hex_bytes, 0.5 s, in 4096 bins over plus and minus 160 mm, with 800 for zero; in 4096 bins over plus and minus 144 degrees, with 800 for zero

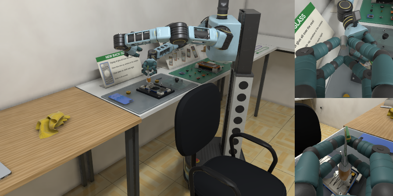R 9 567 1584, -11 17 -98, -99 0 11, 0, tips 19 -4 129, 19 9 129, -19 12 129, -19 -10 129. L -68 445 1579, 34 48 81, 89 11 -44, 10, tips 18 13 130, 19 -13 130, -19 -6 131, -19 5 131. Base. Camera 685, 0 43 90, 100 0 0

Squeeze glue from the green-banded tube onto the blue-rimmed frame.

7F37E97B0800800800FFF800800800800800800800800800800800800800800800800800800FFF800800800800800800800800800800800800800800800
